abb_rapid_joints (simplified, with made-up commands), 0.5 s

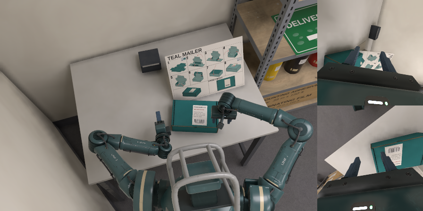R joints 117 29 -110 102 -68 79 -114, 439 -99 977, 0 1 -100, -1 100 1, 60. L joints 83 50 -109 141 2 -102 18, 451 208 943, 91 23 -34, 33 10 94, 60. Torso joints 337. Base. Camera -157 45 2324, 44 11 -89, 9 -99 -8
T_ROB_R: MoveAbsJ [116.6,29.2,-110.1,101.6,-68.3,79.3,-114.0], v10, fine, tool0;
T_ROB_R: g_MoveTo 60.1;
T_ROB_L: MoveAbsJ [83.1,50.0,-108.6,140.7,2.1,-102.2,17.8], v10, fine, tool0;
T_ROB_L: g_MoveTo 59.6;
Set_torso [337.1];
Set_base [0.0,0.0,0.0];

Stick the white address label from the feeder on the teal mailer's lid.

T_ROB_R: MoveAbsJ [116.5,29.2,-110.1,101.5,-68.3,79.5,-114.1], v10, fine, tool0;
T_ROB_L: MoveAbsJ [83.0,50.0,-108.5,140.5,2.2,-102.4,17.9], v10, fine, tool0;
Set_base [-0.1,0.0,0.0];
